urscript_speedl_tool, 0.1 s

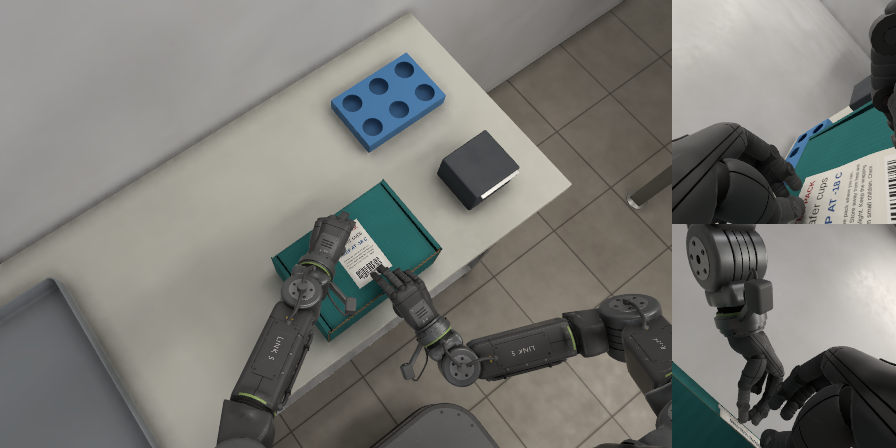R 85 1004 249, -52 47 71, -31 -88 35, 16, tips 12 25 104, 20 53 105, 5 53 105, -8 34 55, -18 32 50. L 22 1012 342, 18 87 47, -31 50 -81, 3, tips 13 -32 105, 20 -48 105, 5 -48 105, -8 -34 56, -18 -33 50. Base. Camera 1139, 0 94 33, 100 -1 0

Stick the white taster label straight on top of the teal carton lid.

speedl(in_tool([0.000, 0.000, 0.000, 0.00, 0.00, 0.00]), a=5) # right
rq_move(207) # right
set_thumb([0.000, 0.000, 0.000]) # right
set_index([0.000, 0.000, 0.000]) # right
set_middle([0.000, 0.000, 0.000]) # right
set_ring([0.000, 0.000, 0.000]) # right
set_little([0.000, 0.000, 0.000]) # right
speedl(in_tool([0.000, 0.000, 0.000, 0.00, 0.00, 0.00]), a=5) # left
rq_move(212) # left
set_thumb([0.000, 0.000, 0.000]) # left
set_index([0.000, 0.000, 0.000]) # left
set_middle([0.000, 0.000, 0.000]) # left
set_ring([0.000, 0.000, 0.000]) # left
set_little([0.000, 0.000, 0.000]) # left
set_base([0.000, 0.000, 0.00])
